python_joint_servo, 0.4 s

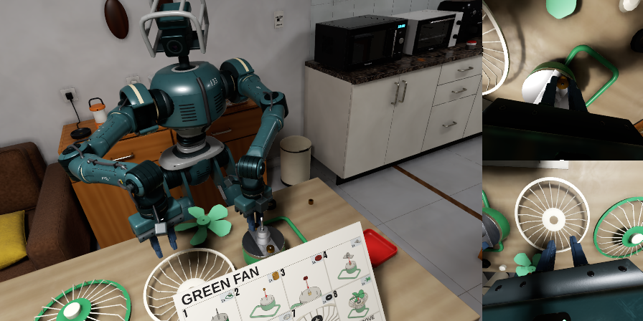R joints 84 50 -74 73 83 -100 19, 546 -362 197, 0 0 -100, 4 -100 0, 28. L joints 88 -10 -104 47 -82 79 -117, 529 -81 93, 0 0 -100, -12 99 0, 22. Torso joints 416. Base. Camera 1121 -482 759, -72 45 -52, 57 81 -9
right.servo_j([1.473, 0.873, -1.292, 1.272, 1.452, -1.742, 0.335])
right.gripper.move(0.028)
left.servo_j([1.539, -0.181, -1.815, 0.819, -1.426, 1.378, -2.036])
left.gripper.move(0.022)
torso.move(0.416)
base.move(0.000, 0.000, 0.000)

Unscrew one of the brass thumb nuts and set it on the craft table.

left.servo_j([1.562, -0.185, -1.866, 0.822, -1.370, 1.351, -1.197])
left.gripper.move(0.000)
